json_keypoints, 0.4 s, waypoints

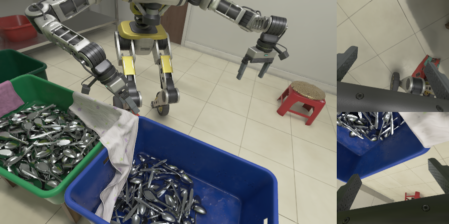R 496 -198 631, 19 49 -85, -92 -22 -33, 110. L 486 334 714, 0 0 -100, 0 -100 0, 110. Camera 1022 -289 1078, -68 33 -66, 32 94 13
{"right": {"points": [473.5, -256.7, 732.9, 555.7, -183.8, 651.9, 436.2, -212.3, 609.4]}, "left": {"points": [486.0, 333.5, 834.5, 486.0, 268.6, 714.4, 486.0, 398.6, 714.5]}}

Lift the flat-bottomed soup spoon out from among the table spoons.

{"right": {"points": [550.8, -186.1, 761.2, 648.3, -140.8, 677.1, 525.0, -138.2, 636.1]}, "left": {"points": [486.1, 333.6, 832.3, 486.0, 268.7, 712.3, 486.1, 398.7, 712.3]}}
